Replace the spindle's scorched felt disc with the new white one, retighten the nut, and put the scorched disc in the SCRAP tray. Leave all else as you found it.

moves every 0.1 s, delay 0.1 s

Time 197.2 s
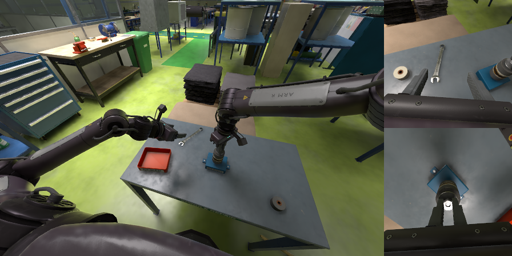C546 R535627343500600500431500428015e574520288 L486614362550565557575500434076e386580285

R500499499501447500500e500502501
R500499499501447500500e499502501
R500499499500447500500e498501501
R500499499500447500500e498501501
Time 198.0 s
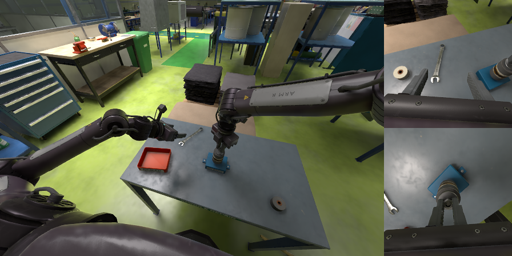C546 R535626343500600500558500418015e573519287 L486614362550565557575500434076e386580285

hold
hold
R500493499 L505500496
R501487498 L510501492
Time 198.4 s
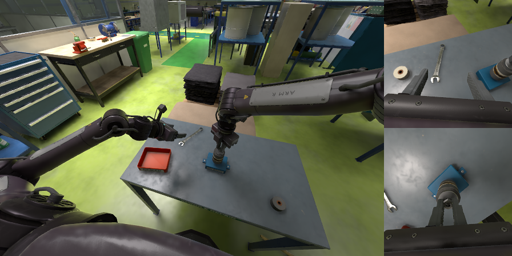C546 R535626343500600500558500419015e573518287 L486614362550565557575500434076e387581285

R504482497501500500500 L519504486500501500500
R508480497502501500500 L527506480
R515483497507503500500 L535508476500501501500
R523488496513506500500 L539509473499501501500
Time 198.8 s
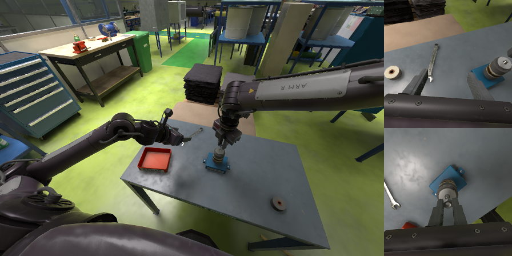C546 R537618343500600503557502418016e578513282 L496617355550566556574500433076e394589289

R529493495517507500500 L541510472499501501500
R532496494517507500500 L542510472
R532497493517507500500e537502478 L541510473500501500500
R531497494517508500500e542512479 L540511476499502500500
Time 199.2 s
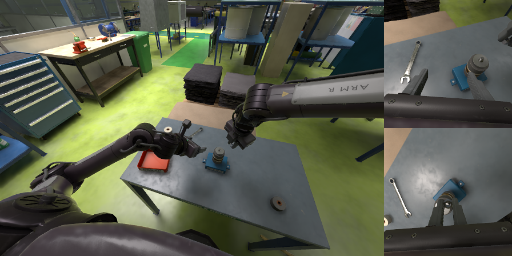C546 R550615341501596527548523416015e594510272 L513622344551567555573500432076e407602294

R532497494517508500500e544520478 L536513482
R532497494517507500500e543524476 L532513489500501501500
R532497493517507499500e541529474 L522511496500501501500
R532496493517508499500e537531471 L511507501
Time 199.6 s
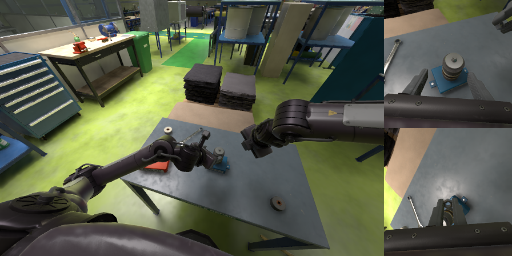C546 R563615339505586551539545420015e613521261 L528628338551568553572501431076e418608296

R530496494517507500500e532530468 L503503502
R527495494516507500500e528530467 L500501500
R521496495512505499500e520525474
R513498497507503499500e511514483
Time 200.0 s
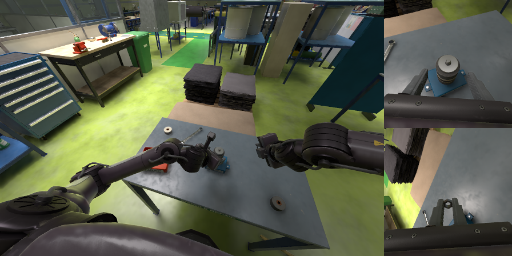C546 R576613336512572569530563429015e625533247 L530629339551568553572500430076e418607297

R506499499503502500500e504504493
hold
hold
L499499499
